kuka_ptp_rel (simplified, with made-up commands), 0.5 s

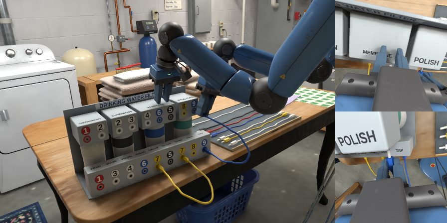R joints -43 28 84 5 -91 61, 496 200 170, 19 30 -93, -26 -90 -35, 14. L joints 12 23 103 10 -108 -24, 599 292 230, 34 -10 -94, -28 -96 0, 22. Torso joints 698. Base. Camera -11 909 485, 65 -68 -33, -74 -67 -5

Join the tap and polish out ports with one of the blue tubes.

R: PTP_REL {A1 2.33, A2 2.11, A3 -3.66, A4 0.87, A5 1.26, A6 -2.29}
R: GRIP(0.3)
L: PTP_REL {A1 -0.04, A2 0.17, A3 -0.46, A4 -0.04, A5 0.19, A6 -0.01}
